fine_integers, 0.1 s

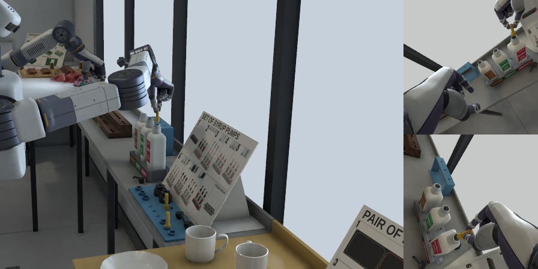R 600 208 262, 5 4 -100, 77 64 6, 0, tips 15 36 124, 16 55 126, 6 45 63, -10 42 56, -22 41 51. L 421 425 312, 0 0 -100, -100 0 0, 15, tips 15 -26 125, 15 -67 126, 6 -43 74, -10 -40 66, -21 -39 60. Base. Camera 37 -1600 659, 36 90 -25, 93 -37 4
60035,20780,26186,13221,28188,822,0,1473,3566,12421,1607,5510,12598,632,4473,6287,-1048,4200,5643,-2196,4121,5135,42050,42492,31226,22255,-22144,62,1453,1504,-2570,12466,1540,-6737,12573,625,-4309,7442,-980,-4006,6569,-2148,-3922,5971,0,0,0

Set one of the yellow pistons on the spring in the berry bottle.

60117,20859,26249,13212,28162,894,19,1611,4716,12064,1814,4322,12120,630,4467,6265,-1069,4221,5630,-2122,4032,5190,42049,42441,31241,22254,-22142,66,1435,1479,-2517,12462,1496,-6788,12605,616,-4320,7464,-983,-4018,6574,-2131,-3928,5944,2,-9,-1
